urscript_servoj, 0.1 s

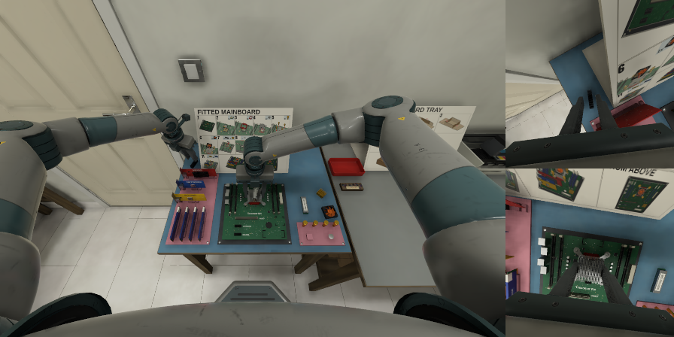R joints 82 15 -112 102 -104 69 -89, 516 -7 57, 0 0 -100, 0 -100 0, 56. L joints 78 41 -102 80 -102 57 -156, 717 295 56, 20 -7 -98, -35 -94 0, 29. Torso joints 804. Base. Head 0 52. Camera 132 2 722, 61 0 -79, 0 -100 0
servoj([1.4241, 0.2581, -1.9471, 1.7813, -1.8190, 1.2047, -1.5466]) # right
rq_move(144) # right
servoj([1.3548, 0.7111, -1.7832, 1.4001, -1.7796, 0.9989, -2.7234]) # left
rq_move(196) # left
set_torso([0.804])
set_base([0.000, 0.000, 0.0000])
set_head([-0.0011, 0.9059])

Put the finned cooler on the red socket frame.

servoj([1.4167, 0.2562, -1.9511, 1.7743, -1.8259, 1.2004, -1.5481]) # right
rq_move(164) # right
